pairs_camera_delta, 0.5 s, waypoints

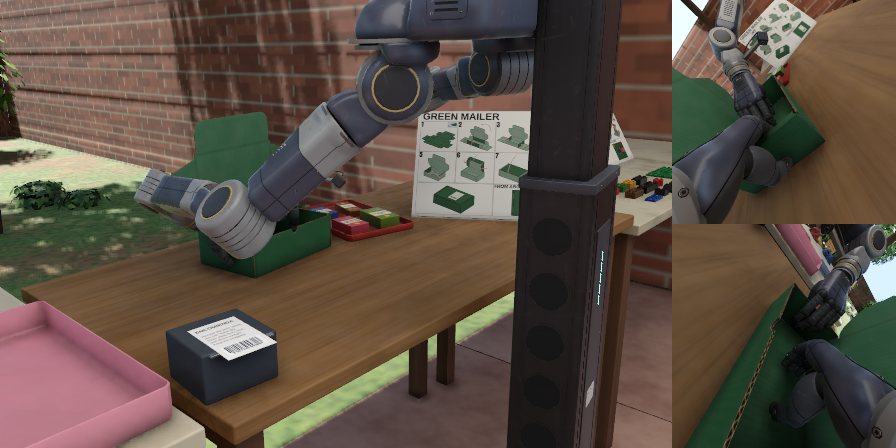R -133 49 1482, -12 92 38, -68 20 -70, 55, tips 12 13 123, 20 85 125, 4 81 125, -12 82 122, -27 84 109. L -218 76 1356, 12 87 47, -64 43 -63, 4, tips 15 -43 122, 20 -61 125, 4 -61 124, -13 -61 122, -27 -63 109. Base. Camera 1255, -3 -96 -28

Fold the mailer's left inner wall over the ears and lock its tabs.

R: position x=+5 y=+17 z=+6 rotation rx=-0.3 ry=-0.4 rz=-0.5 grip=-1 thumb thumb_x=+4 thumb_y=+0 thumb_z=+1 index index_x=+1 index_y=-1 index_z=+0 middle middle_x=+0 middle_y=+0 middle_z=+0 ring ring_x=+0 ring_y=+0 ring_z=+0 little little_x=+0 little_y=+0 little_z=+0 | L: position x=+0 y=-6 z=-1 rotation rx=+7.3 ry=+1.8 rz=-5.7 grip=-4 thumb thumb_x=+5 thumb_y=-25 thumb_z=-13 index index_x=+0 index_y=+14 index_z=-5 middle middle_x=+0 middle_y=+5 middle_z=-2 ring ring_x=+1 ring_y=+6 ring_z=-2 little little_x=+0 little_y=+1 little_z=+0 | base forward=+0 left=+0 turn_left=+0.0
